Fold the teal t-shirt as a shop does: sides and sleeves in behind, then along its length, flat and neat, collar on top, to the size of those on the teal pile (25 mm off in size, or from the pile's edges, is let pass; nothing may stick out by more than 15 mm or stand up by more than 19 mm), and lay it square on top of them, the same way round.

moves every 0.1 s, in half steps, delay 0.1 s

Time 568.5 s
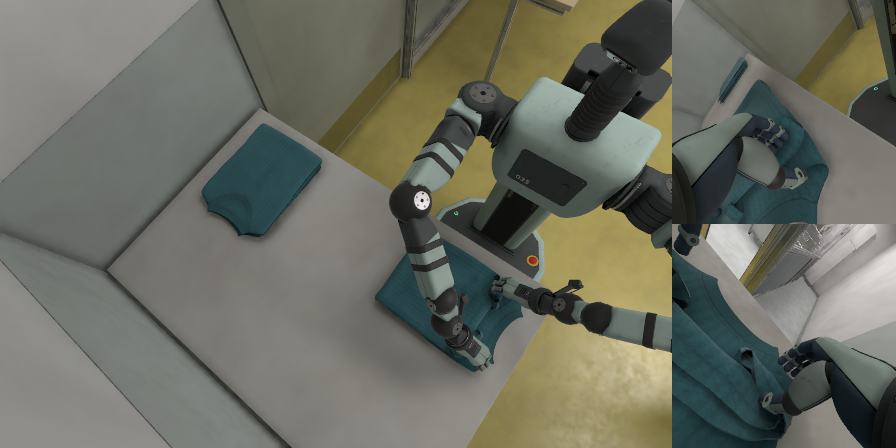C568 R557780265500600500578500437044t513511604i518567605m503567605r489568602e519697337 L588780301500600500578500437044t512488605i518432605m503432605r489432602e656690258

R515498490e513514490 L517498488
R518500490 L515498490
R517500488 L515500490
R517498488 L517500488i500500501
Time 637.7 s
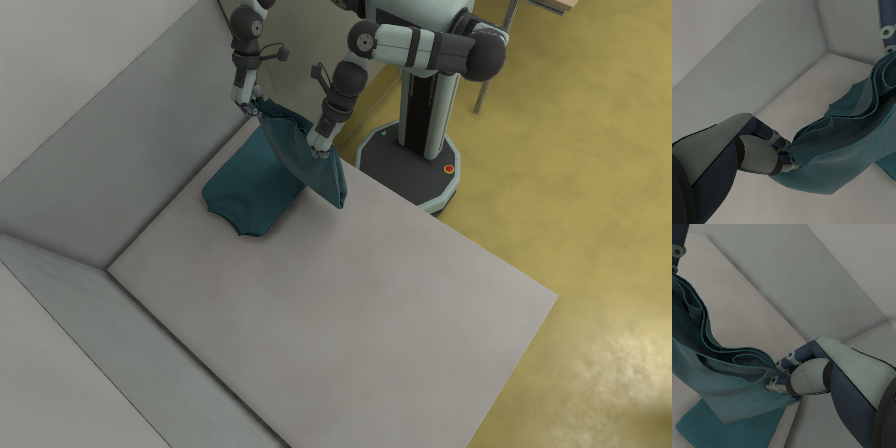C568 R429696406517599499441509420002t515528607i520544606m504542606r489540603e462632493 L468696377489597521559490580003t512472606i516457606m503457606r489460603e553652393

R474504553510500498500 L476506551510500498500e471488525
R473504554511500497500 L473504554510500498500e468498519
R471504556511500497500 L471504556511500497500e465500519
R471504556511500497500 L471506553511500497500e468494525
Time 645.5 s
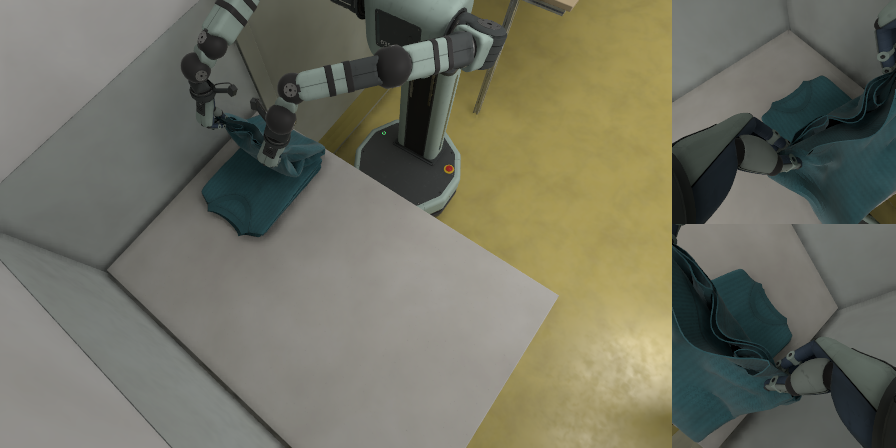C568 R392729424522591537444542429002t515528607i520544606m504542606r489540603e443652476 L430729395495584554556458571003t512472606i516457606m503457606r489460603e513673410

R509498505 L510500504 B503499500
R510498507 L510498507 B504500500
R510498507 L511498508 B505500500
R513498510 L516498510 B507499500
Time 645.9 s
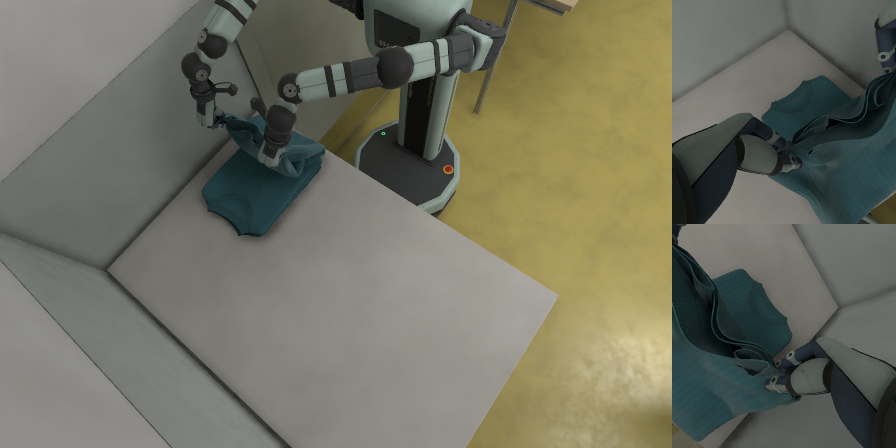C568 R392729424522591536444542429002t515528607i520544606m504542606r489540603e443651476 L430729395495584554556458571003t512472606i516457606m503457606r489460603e513673408

R516498512 L517498511 B508498500
R514498514 L517498514 B509499500
R516498515 L517498517 B510499500
R520498517 L520498517 B511498500
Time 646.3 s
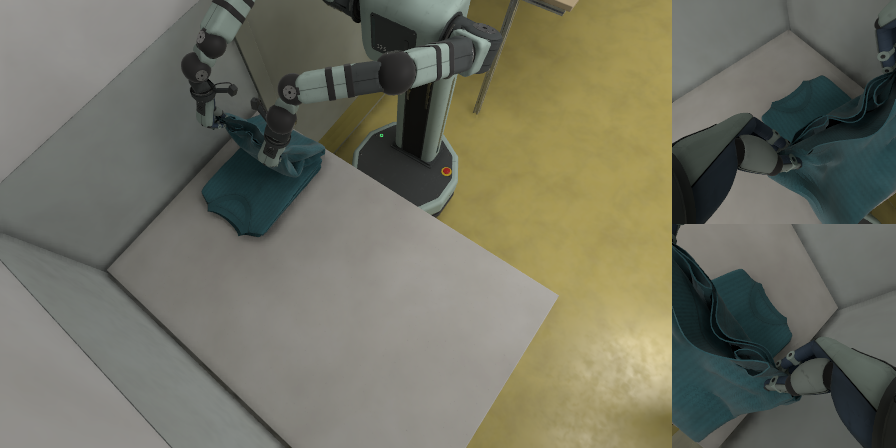C568 R392729424522591536444542429002t515528607i520544606m504542606r489540603e441649476 L430729395495584554556458571003t512472606i516457606m503457606r489460603e514670402

R523496517 L523500517 B512498500
R520498519 L523498519e517502480 B513498500
R522498521 L524498521e517502480 B514498500
R524498521 L524500521 B515498500
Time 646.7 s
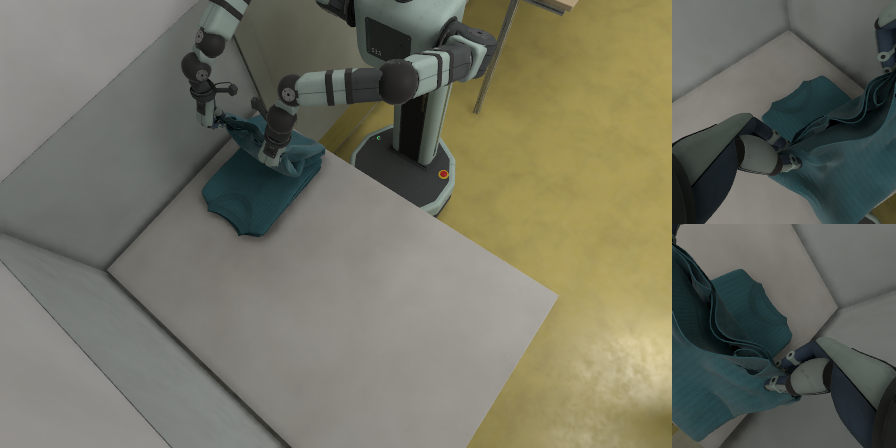C568 R392729424522591536444542429002t515528607i520544606m504542606r489540603e439645475 L430729395495584554556458571003t512472606i516457606m503457606r489460603e514669395

R524498521 L526498522 B516498500
R526498522 L526498522 B516498500
R527498523 L526498522 B516498500
R527496523 L527498523 B516498500
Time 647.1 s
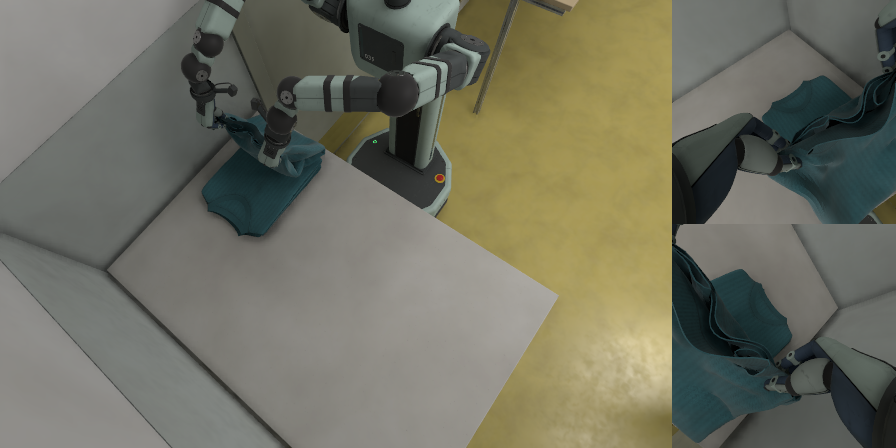C568 R392729424522591536444542429002t515528607i520544606m504542606r489540603e437642475 L430730395495584554556458572003t512472606i516457606m503457606r489460603e514667386

R526496525 L529498525 B516497500
R525498524 L527498523 B516497500
R525498524 L526498522 B516498500
R526498522 L526498522 B516498500
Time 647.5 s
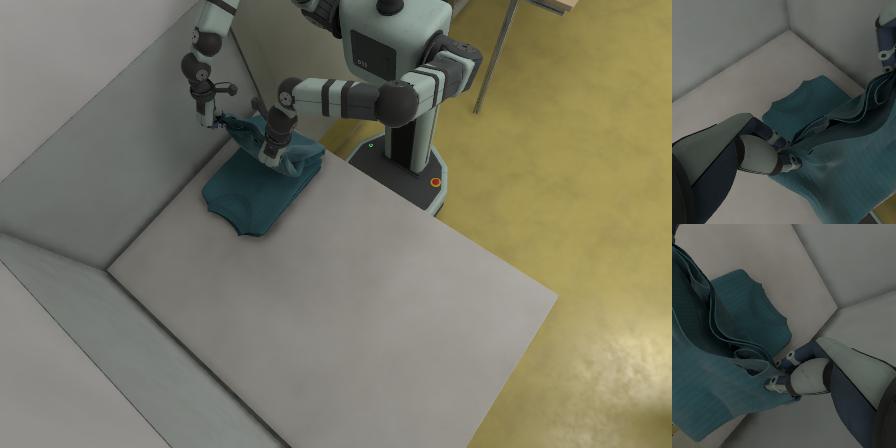C568 R392729424522591536444542429002t515528607i520544606m504542606r489540603e434638474 L430729395495584554556458572003t512472606i516457606m503457606r489460603e513666379

R526498522 L526498522 B516498500
R526498522 L526498522 B516498500
R523498522 L526500522 B515498500
R523498522 L524498521 B514498500
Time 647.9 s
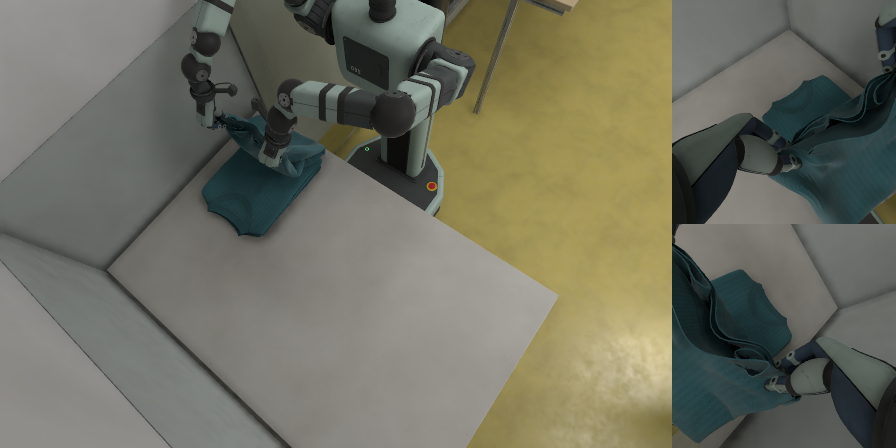C568 R392729424522591536444542429002t515528607i520544606m504542606r489540603e432636474 L430729395495584554556458571003t512472606i516457606m503457606r489460603e511665372

R522498521 L522498521 B513498500
R522498518 L520498519 B513498500
R520498517 L520498517 B512498500
R517498514 L517498514 B511498500
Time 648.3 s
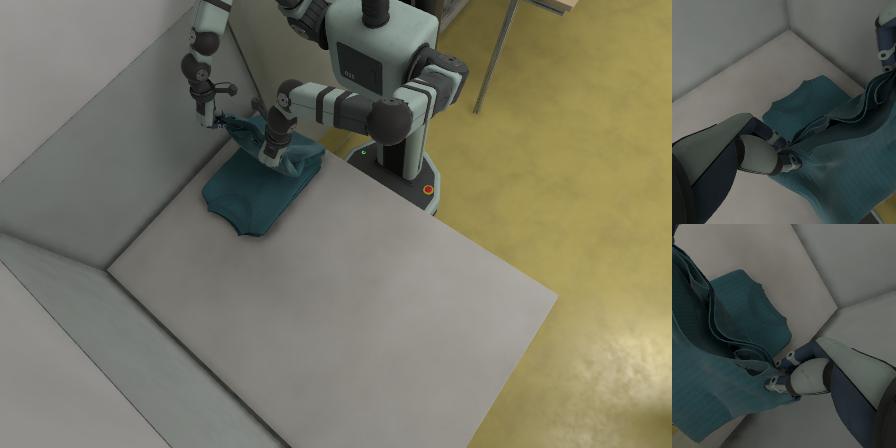C568 R392729424522591536444542429002t515528607i520544606m504542606r489540603e430634473 L430729395495584554556458571003t512472606i516457606m503457606r489460603e509664367

R516498515e499498513 L516498512 B510498500
R514498514 L516498512 B508499500
R513498510 L514500511 B507499500
R513496510 L513498510 B506499500
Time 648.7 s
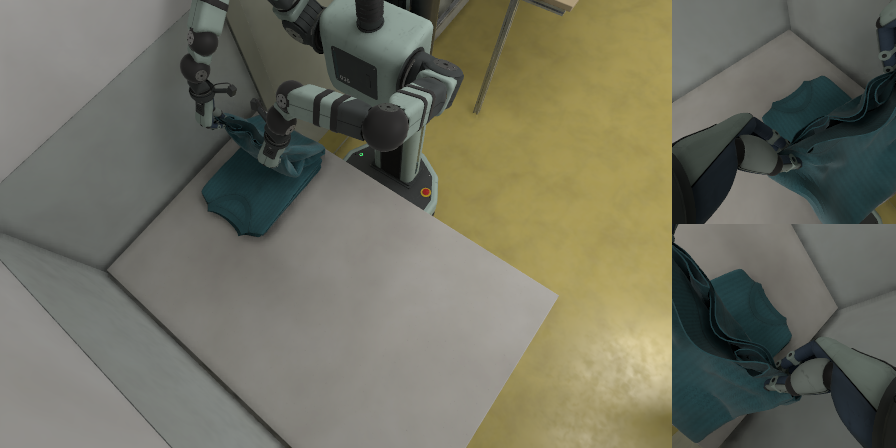C568 R392729424522591536444542429002t515528607i520544606m504542606r489540603e428633474 L430729395495584554556458571003t512472606i516457606m503457606r489460603e507663363

R510498507 L510498507 B505500500
R507500504 L507498504 B503500500
R506498503 L506498503 B502500500
hold
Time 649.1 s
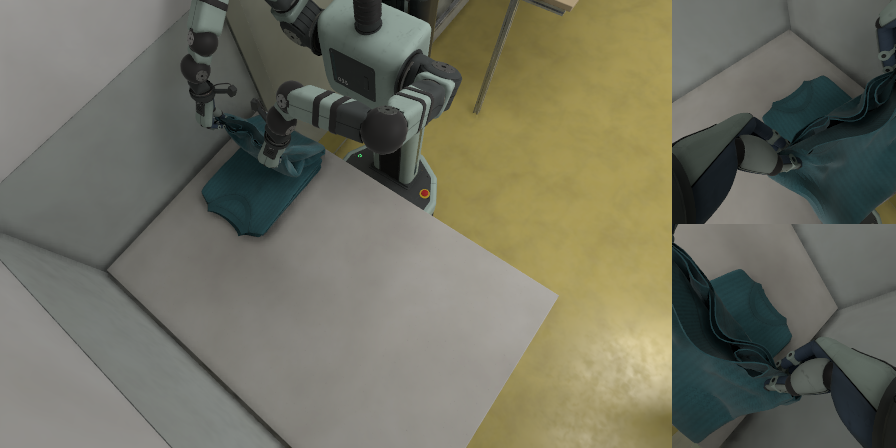C568 R392729423522590537444542429002t515528607i520544606m504542606r489540603e427632473 L430729394495584554556458571003t512472606i516457606m503457606r489460603e506663361

hold
hold
hold
hold
R500500497 L500502497
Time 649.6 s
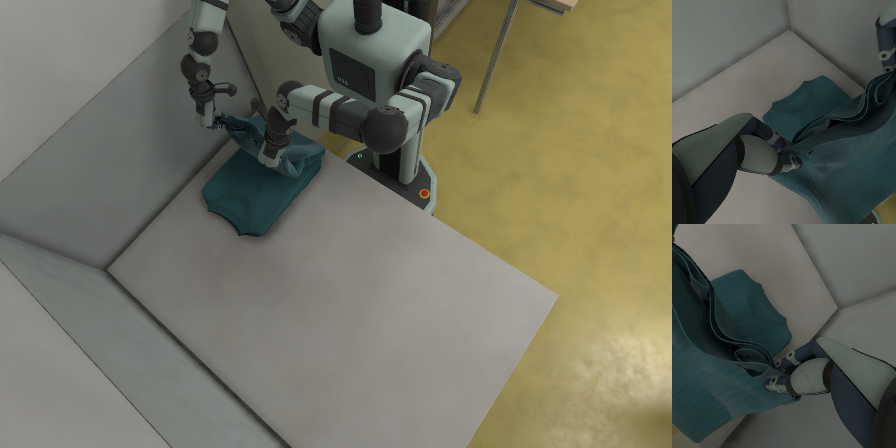C568 R392729424522591536444542429002t515528607i520544606m504542606r489540603e427632473 L430729394495584554556458571003t512472606i516457606m503457606r489460603e506663361

R499504496 L499504496
R497506494501500499500 L497504494501500499500
R497506492 L496506493
R497506492501500499500 L497508492503500500500
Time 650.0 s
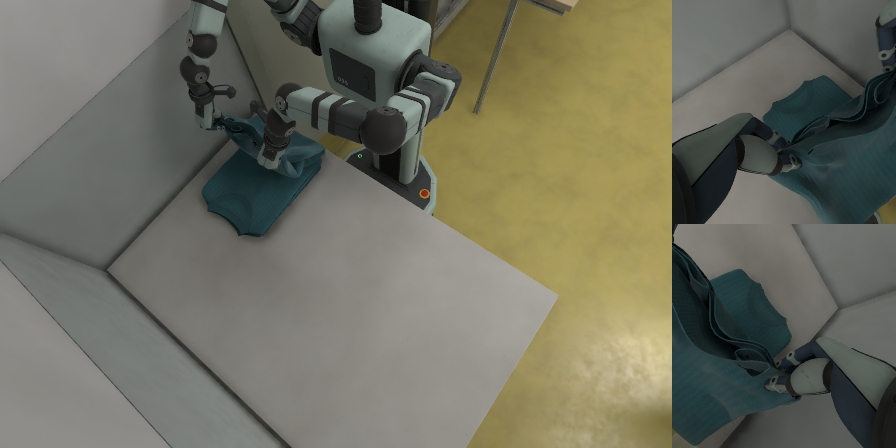C568 R391730423522590537444543429002t515528607i520544606m504542606r489540603e426633472 L429730393495584554556457571003t512472606i516457606m503457606r489460603e505663361

R496506490501500499500 L496508490503500500500
R494510489501500499500 L494508489
R491512486501500499500 L493512487501498499500
R490514485503500497500 L490516485503500497500
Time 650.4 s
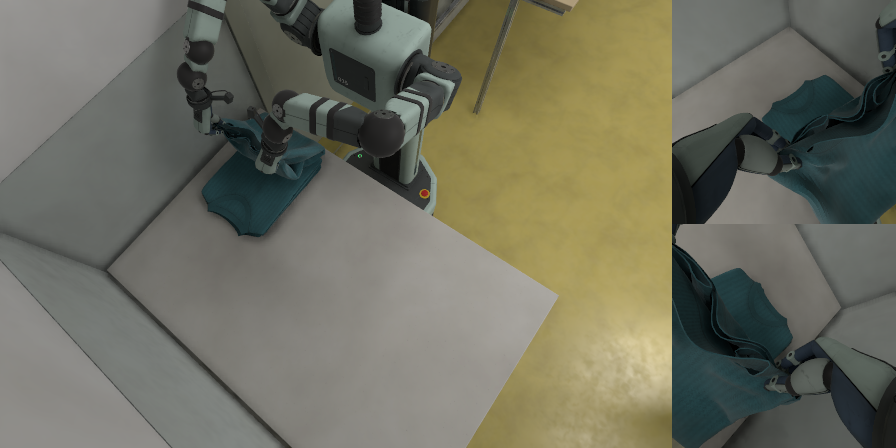C568 R390732420524590538445544429002t515528607i520544606m504542606r489540603e423634468 L427732391496583555555456571003t512472606i516457606m503457606r489460603e505665360

R488518483503500497500 L488518483504500496500
R485520480501500496500 L485518480
R484522479503500494500 L484520479504498499500
R484524479504502496500 L485526478506500497500
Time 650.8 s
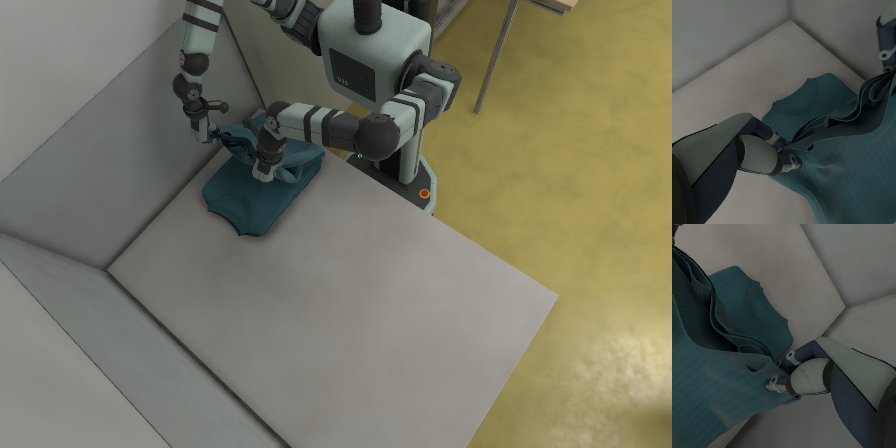C568 R386736416526588539446547430002t515528607i520544606m504542606r489540603e419638463 L424736387498582557554453570003t512472606i516457606m503457606r489460603e502668361

R484526476504502496500 L484528476506500497500
R483530475504500496500 L483528475506498497500
R481532474504500496500 L483530475506498497500
R483532475503500494500 L483534475504500496500
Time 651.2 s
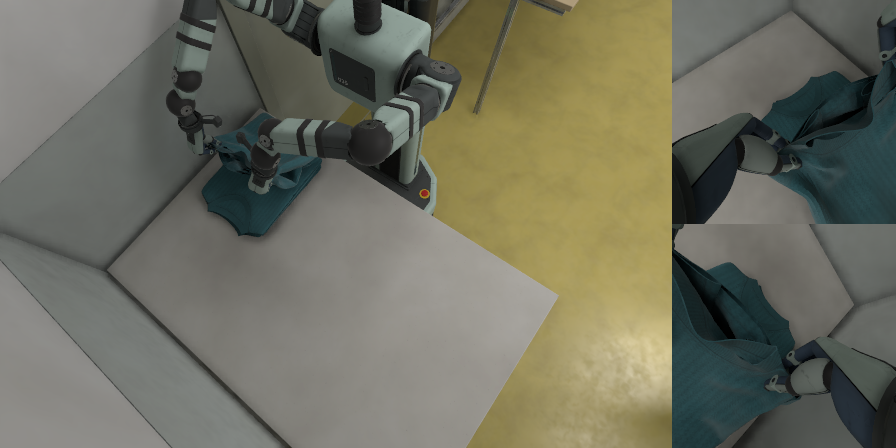C568 R382742411530586542448551432002t515528607i520544606m504542606r489540603e414644455 L420742382499579561552449568003t512472606i516457606m503457606r489460603e498673361

R483534475503502494500 L483534475506500497500
R483536475504502496500 L484534476506500497500
R484536473504500496500 L485536475504500496500
R485534475506500494500 L484536476506500497500
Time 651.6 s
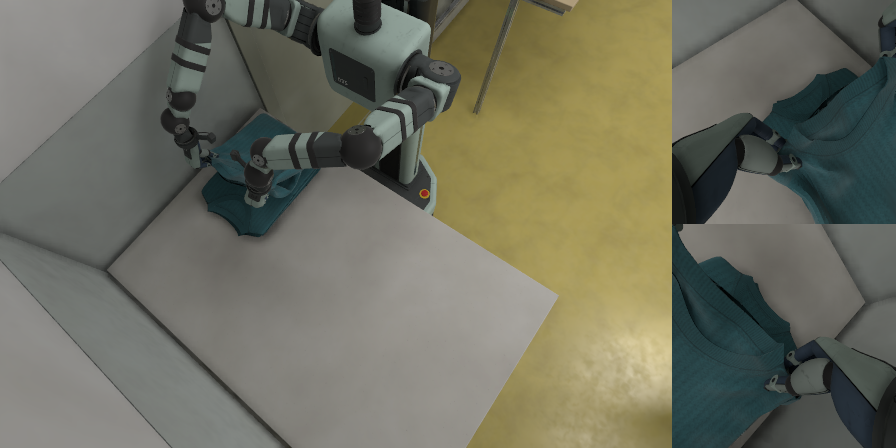C568 R377750405534583544449556434002t515528607i520544606m504542606r489540603e409653447 L416750376502577564550444566003t512472606i516457606m503457606r489460603e493678362

R485534478506502494500 L484534479506498497500
R484534479504502496500 L487534479506498497500
R485534480503500497500 L488532480504500496500
R490532482501500496500 L488532483504500496500
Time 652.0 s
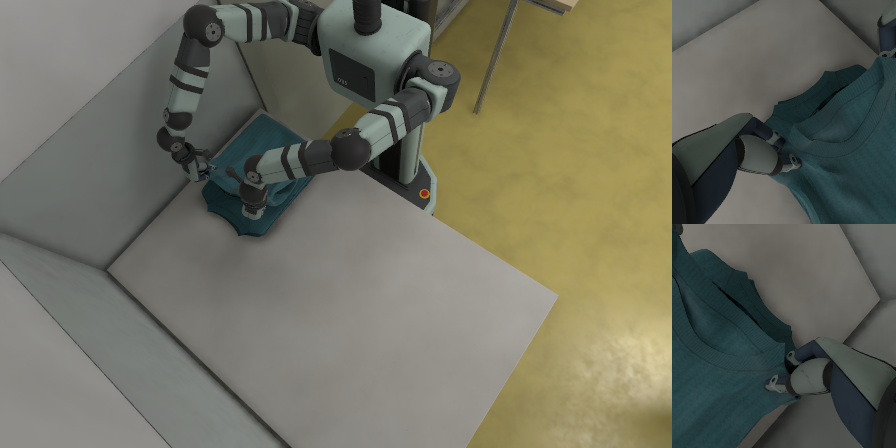C568 R373758400538580547451561437002t515528607i520544606m504542606r489540603e406663440 L411758371504574567548440563003t512472606i516457606m503457606r489460603e487685366

R491528483503500494500 L490530485504498499500
R491526486 L494526486504498499500
R493524487503502497500 L496524487503500497500
R496522490503502497500 L496522490503500497500
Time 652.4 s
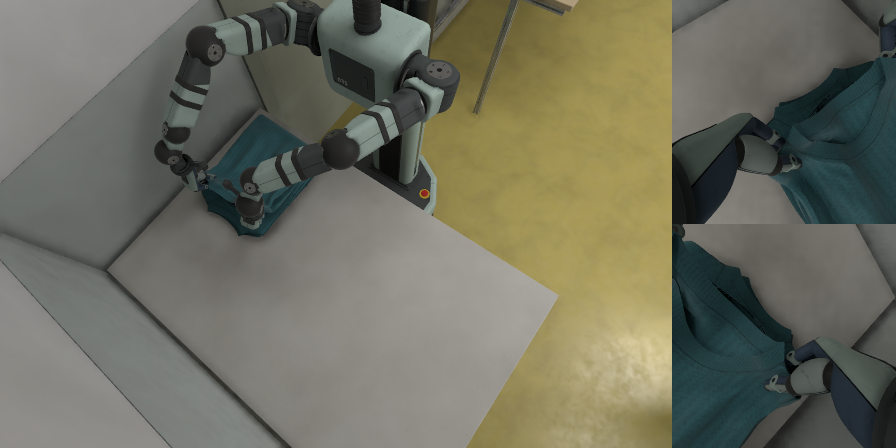C568 R371765396540577549454563438002t515528607i520544606m504542606r489540603e404672435 L409765367505571570547436562003t512472606i516457606m503457606r489460603e481692371

R496518493 L496518493
R496516493503500500500 L497516494
R498514493 L500512494503500500500
R500510494501500499500 L501510496
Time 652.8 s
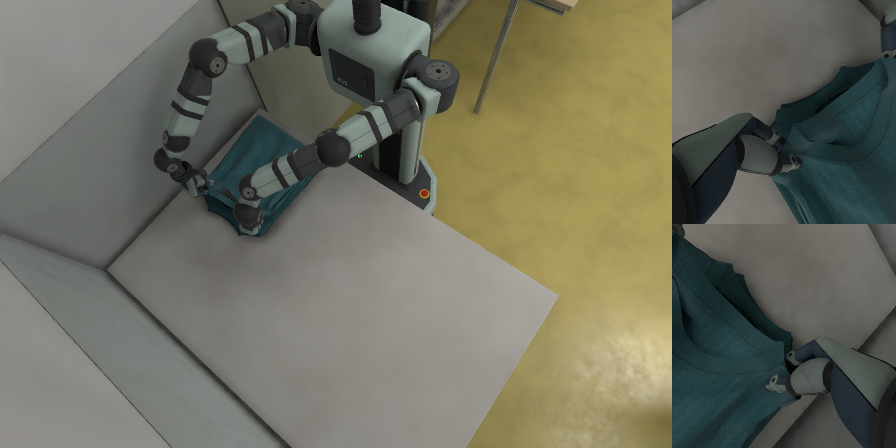C568 R369770394542576550454565440002t515528607i520544606m504542606r489540603e403679433 L407770365507571571546435561003t512472606i516457606m503457606r489460603e477699376

R499508496 L503510497501500499500e493520507
R500508497501500499500 L503508497e499516504
R501506499 L504508499e499516504
R501502499 L504504501500498500500e499512504
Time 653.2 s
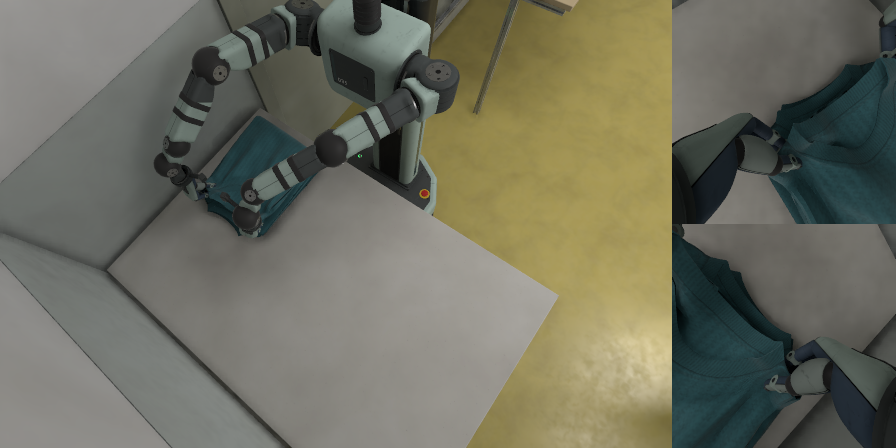C568 R368772393543574551455567441002t515528607i520544606m504542606r489540603e403683431 L406772364508569572545434559003t512473606i516457606m503457606r489460603e476703379

Le499506501
hold
L506500500
hold
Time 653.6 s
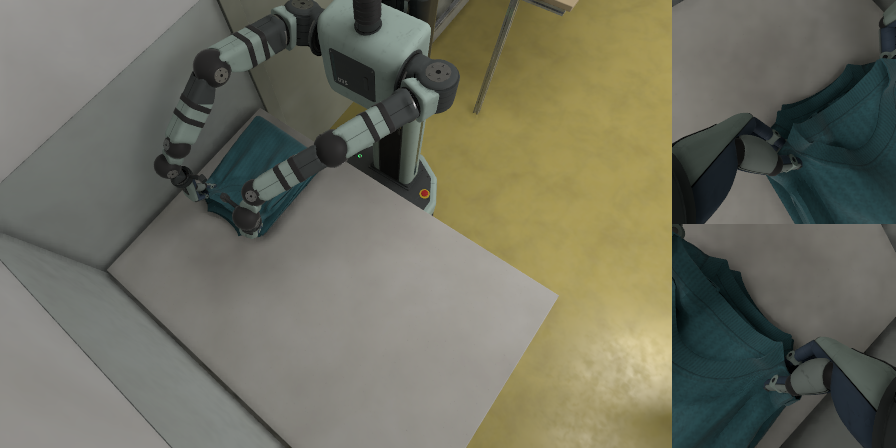C568 R368773393543574551455567441002t515528607i520544606m504542606r489540603e402684431 L406773364507569572545433560003t512473606i516457606m503457606r489460603e476704379

hold
R500500500 L504500501
R499500499 L503500500499500501500e501502499
R497500497499500501500 L501500496497500503500e504500496
R497502494496502501500 L501500493497500503500e503504497
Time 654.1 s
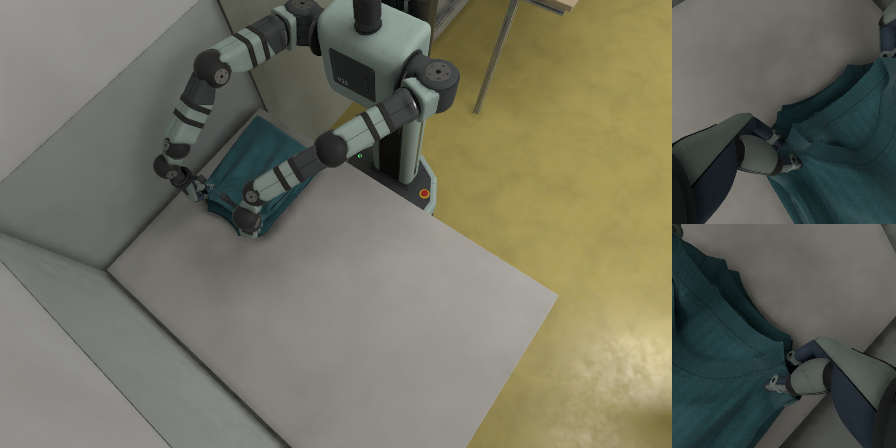C568 R367773392543574551455567441002t515528607i520544606m504542606r489540603e402685431 L405773364507570571545434560003t512473606i516457606m503457606r489460603e476704378

R497502494496502501500 L500500492497500503500e500506497
R494502494497500503500 L498500493496500504500e501504499
L500500494e500502497
R500500497499500501500 L501502496e503504497
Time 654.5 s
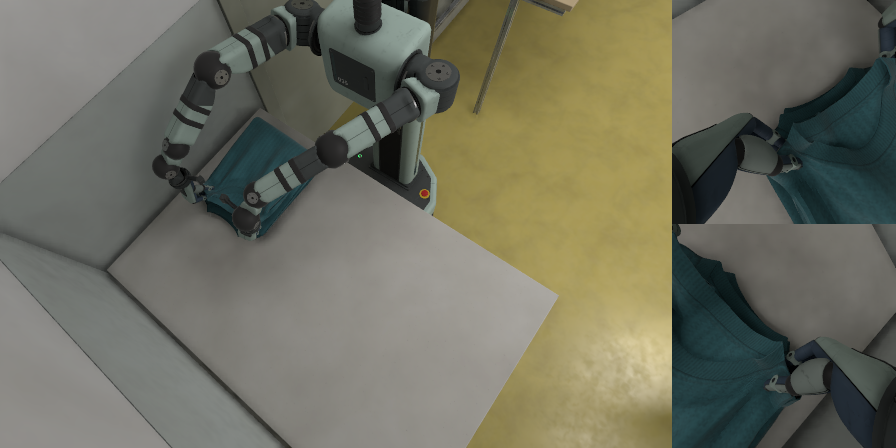C568 R366773391542576549454565439003t515528607i520544606m504542606r489540603e402686431 L404773362506571570547436561003t512473606i516457606m503458606r489460603e476703378

L504502499499500501500e501504499
L504500499
L504500499
hold
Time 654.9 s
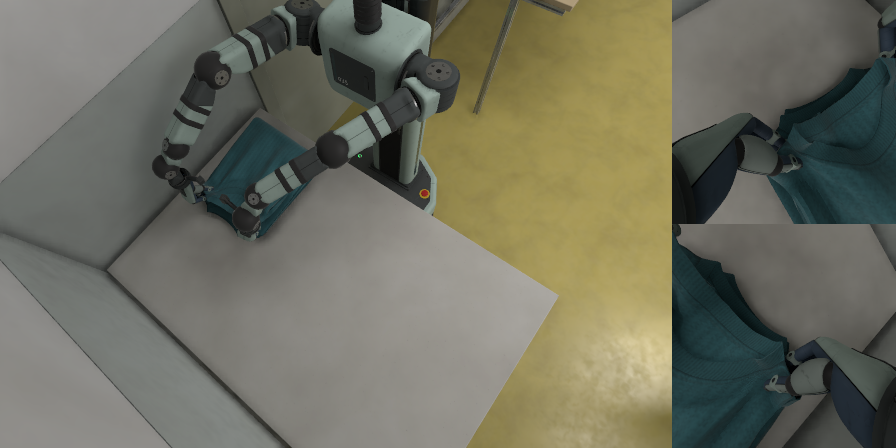C568 R366773391542576549454564439003t515528607i520544606m504542606r489540603e402687431 L404773362506571570547436561003t512473606i516457606m503458606r489460603e477703377

hold
hold
R501494501497500503500 L504496499493500502500
R501490501494500506500t499524492i497489496m500495497r500500499 L503492497489500503500t502477492i501512495m501505497r501500499
R501490499494500506500t498513495i498496498m500500498r500504500 L503490497490500502500t501487496i502503498m500499498r500495499
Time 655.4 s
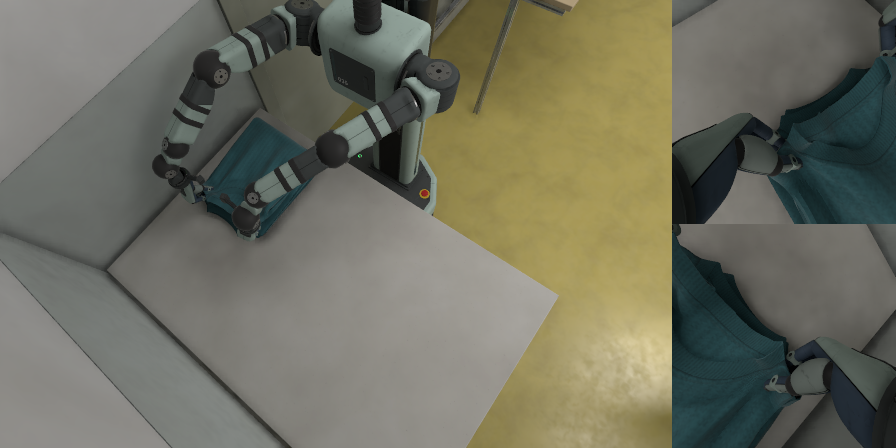C568 R366773391541578548453563438002t515528607i520544606m504542606r489540603e402686431 L404772361506573568548439563003t512473606i516457606m503458606r489460603e477701377

R501490499496500504500t498509497i498498499m500501499r500503499 L503492500493502502500t501491498i501500499m500499499
R501492499494500503500t498504497i498502499m500504499r500507500 L503492500494502503500t500496498i499494500m500496499r500494499
R501492499t498508497i498499499m500501499r501503499 L501492499494500503500t500494498i499499499m500499499
R503494500497500503500t498505497i499501498m500504499r501505500 L503492500496500501500t500497498i499497499m500496499r501495500
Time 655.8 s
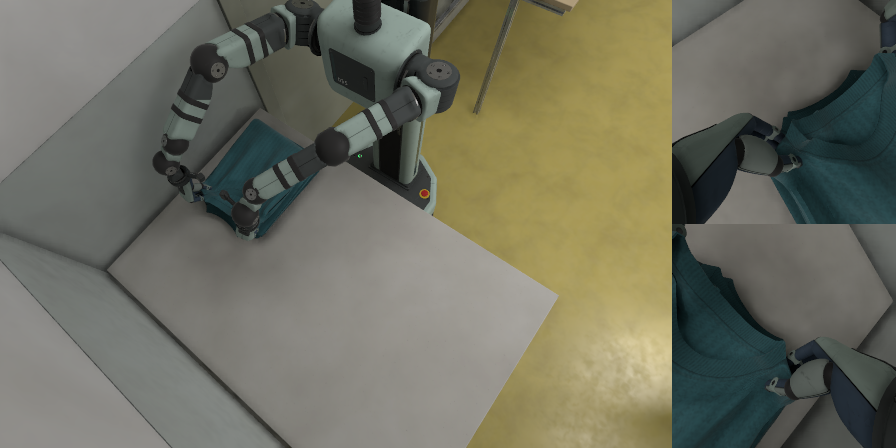C568 R365772390539581545451559436006t514528606i518547606m503546606r489545602e402682433 L404771361505577564549442565007t513472606i518452606m503453606r489454602e477697376

R501494499496500504500t498505498r500502500 L504494501496502501500t500496498i499500498m500498499r500498500
R501494499t499501497i500504498m501506499r500505500 L504494499496502501500t500500498i500497498m500495499r500496500
R501494499497500503500t499502498i500502499m501504500r500503500 L504494499494500503500i500498499m500497500r500498500
R501494499496500504500t499497498i499505499m500505500r500505500 L503496500494500503500t500504499i500495500m501494500r500495500
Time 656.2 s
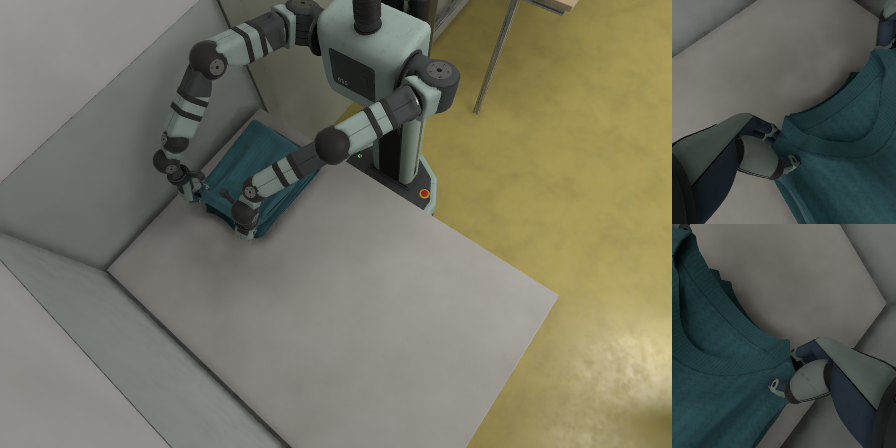C568 R365771390537582543450557435008t512530604i517551604m504551605r490549602e402680433 L403770360505579561550445567009t513471604i517449604m503448604r489450602e477696376

R503494500493500504500t499496500i499505500r500504500 L503496500493502502500t500505499i500495500m500497500r500496500
R503496500493500504500t500491500i499509500m500505500r500507500 L503496500492502503500t500509500i500493501m500495501r500493500
R501496499494500506500t500493501i501504501r500505500 L503496500493500504500t500506501i500497501m500498501r500495500
R501496499494500506500t501492501i501505501m500506500r500507500 L503496500493500504500t500507502i500496501m500495501r500494500
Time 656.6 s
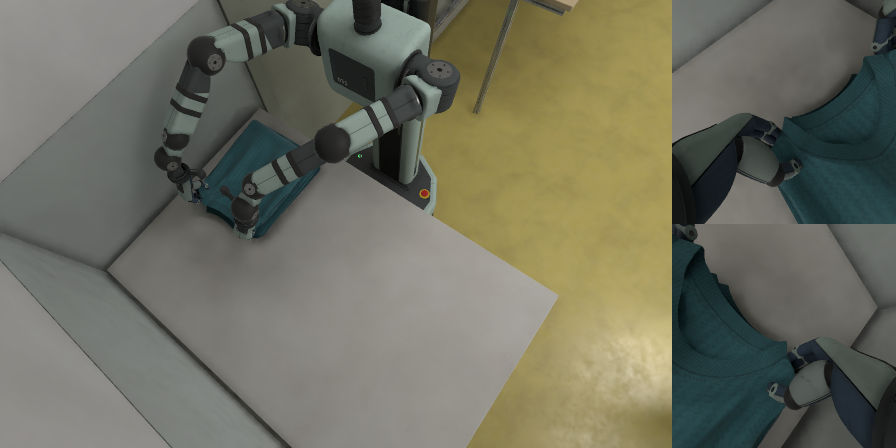C568 R364770389534585539448552432020t512524603i516558604m504556605r490556602e401678435 L403770360504582557552450569022t513477603i517442605m503443605r489444602e478693376

R503496500494498506500t501496501i501501501m500503500r500504500 L503496500493502504500t500503501i500498500m500497500
R503496500494498506500t501494501i500504501m500506501r500506500 L503496500492502503500t500505501i500495500m500494500r500494500
R501496499494500506500t500498500i500502500m500502500r500502500 L503496500492500503500t500501500i501500500m500499500r500499500
R501496499493500504500t500495500i500504500m500505500r500505500 L503496500493500504500t500503500i500497500m500497500r500497500
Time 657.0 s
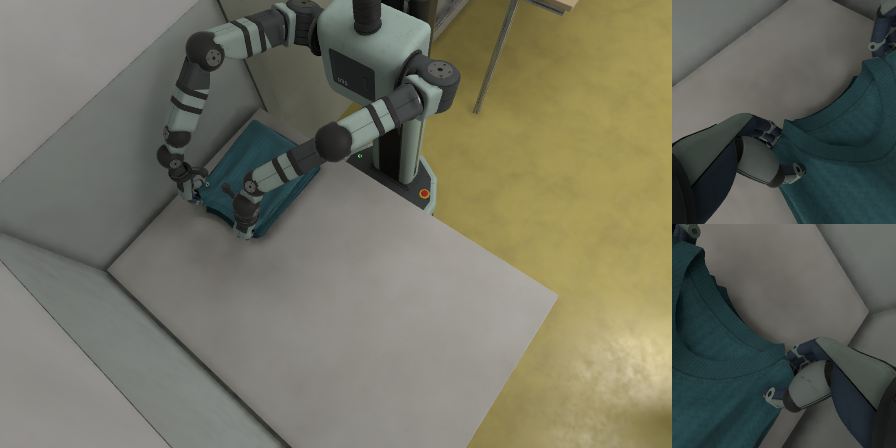C568 R364770389530588536447547430031t513517604i517562606m504562605r490562602e402675436 L402770359502586552554455572032t512483605i517438605m503438606r489438602e479690375

R503496500493500504500t500499500i500501500m500501500r500501500 L504496499494500503500t500501500i500499500m500500499r500499500
R503494500494500506500t500496500i500504500m500504500r500504500 L504496499494500503500t500504500i500496500m500496500r500496500
R503494500494500506500t500498500i500501500m500501500r500501500 L503496500493502504500t500501500i500499500m500499500r500499500
R501494499494500506500t500495500i500505500m500505500r500504500 L503496500492502503500t500504500i500497500m500496500r500497500
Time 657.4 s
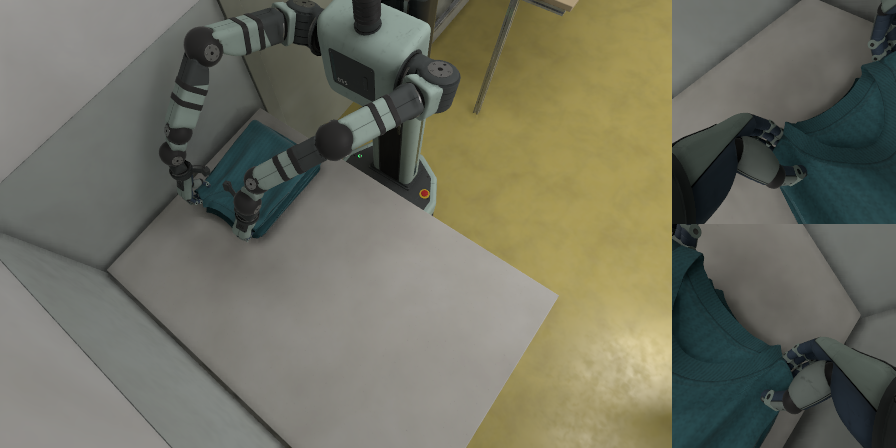C568 R364770388527591532445542428038t512514604i518565605m504565605r490565602e401673437 L402769359500588548555460574036t512485605i518436605m503436605r489435602e479688374

R503494500494500506500t500499500i500501500m500501500r500501500 L503494500492500503500t500501500i500499500m500499500r500499500
R501492501492500506500t500496500i500504500m500504500r500504500 L503494503493500504500t500504500i500496500m500496500r500496500
R501490501492500506500t500499500i500501500m500501500r500501500 L503490500493500504500t500501500i500499500m500499500r500499500
R503486500494500506500t500495500i500504500m500504500r500505500 L503486500493500504500t500504500i500496500m500496500r500496500
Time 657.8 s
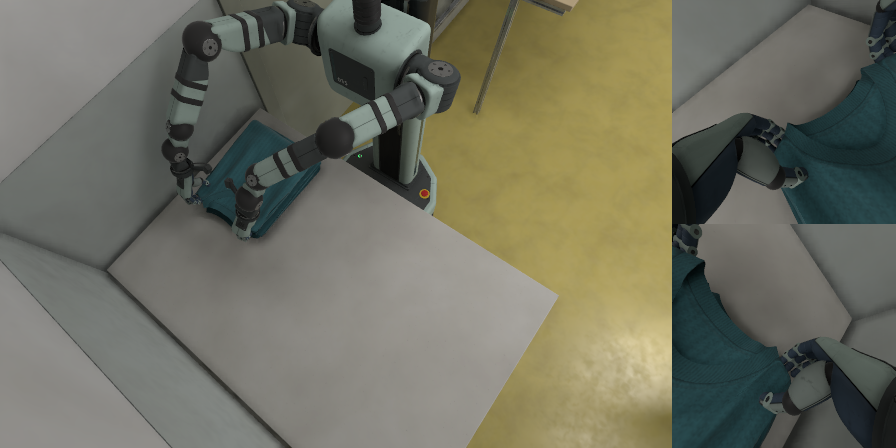C568 R363769388523594527444535425044t512511604i518568605m504568605r490568602e401671439 L402768359498591542556466575042t512488605i518433605m503433605r489433602e480686374

R503482500493500507500t500499500i500501500m500501500r500501500 L503484500492500503500t501501500i500499500m500499500r500499500
R503480500493500507500t500496500i500504500m500504500r500504500 L503482500492502503500t501504500i500496500m500496500r500496500
R503476500493500507500t500499500i500501500m500501500r500501500 L504480501493502504500t500501500i500499500m500499500r500499500
R503476500494500506500t500496500i500504500m500504500r500504500 L503476500493500504500t500504500i500496500m500496500r500496500
